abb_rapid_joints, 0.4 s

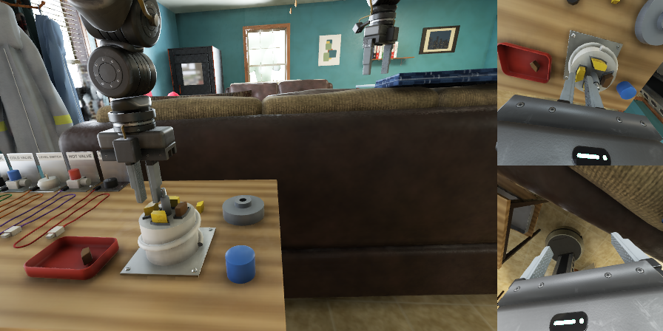R joints 139 39 -131 109 -72 32 152, 488 -334 316, 0 0 -100, 0 -100 0, 110. L joints 109 44 -125 95 -67 11 -86, 539 389 120, 0 0 -100, -70 -71 0, 19. Torso joints 688. Camera 105 500 311, 74 -59 -33, -64 -77 -5
T_ROB_R: MoveAbsJ [138.8,38.7,-130.7,108.7,-72.4,32.2,151.5], vmax, fine, tool0;
T_ROB_R: g_MoveTo 110.0;
T_ROB_L: MoveAbsJ [108.6,44.4,-125.4,95.0,-66.9,11.0,-85.7], vmax, fine, tool0;
T_ROB_L: g_MoveTo 18.7;
Set_torso [687.7];

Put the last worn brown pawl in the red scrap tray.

T_ROB_R: MoveAbsJ [138.7,38.7,-130.7,108.5,-72.4,32.3,151.5], vmax, fine, tool0;
T_ROB_L: MoveAbsJ [113.3,45.3,-122.0,105.0,-71.3,11.5,-77.3], vmax, fine, tool0;
